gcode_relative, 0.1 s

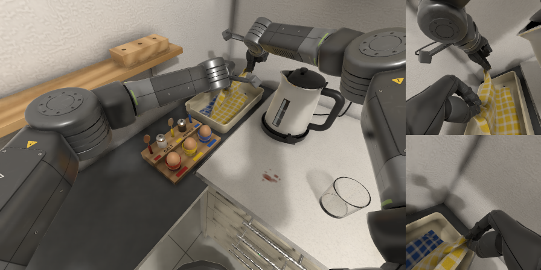R 732 -346 166, 20 -7 -98, 82 -54 21, 0, tips 15 41 125, 23 52 126, 7 49 125, -10 43 56, -22 42 51. L 628 -216 166, 40 -18 -90, -80 41 -44, 0, tips 15 -41 125, 24 -51 126, 6 -51 125, -10 -43 56, -22 -41 51. Base. Head -11 46. Camera 81 -19 521, 67 -14 -73, -20 -98 0

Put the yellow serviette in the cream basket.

T1 G91 G1 X1.0 Y0.9 Z-1.8 A0.0 B0.0 C0.0 S0.3
T2 G91 G1 X0.9 Y0.9 Z-1.2 A0.3 B0.0 C-0.3 S0.0
